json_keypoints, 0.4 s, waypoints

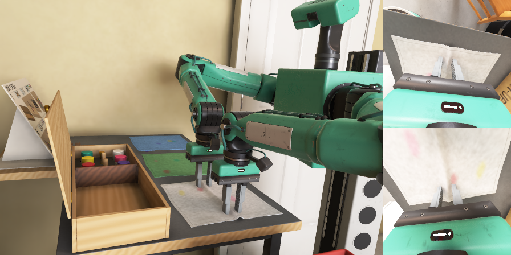R 448 92 13, 0 0 -100, 97 22 0, 24. L 406 257 13, 0 0 -100, 98 22 0, 24. Base. Camera 624 925 351, -15 -97 -20, -99 14 6
{"right": {"points": [448.6, 91.9, 133.3, 427.2, 86.9, 13.4, 469.8, 96.8, 13.3]}, "left": {"points": [406.0, 256.9, 133.4, 427.5, 261.8, 13.4, 385.1, 252.2, 13.3]}, "base": [0.0, 0.0, 0.000]}

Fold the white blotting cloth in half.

{"right": {"points": [448.1, 92.4, 130.6, 429.1, 87.2, 10.6, 467.8, 96.2, 10.7]}, "left": {"points": [406.1, 257.0, 130.4, 426.0, 261.6, 10.5, 387.5, 252.5, 10.4]}, "base": [0.2, 0.0, 0.000]}
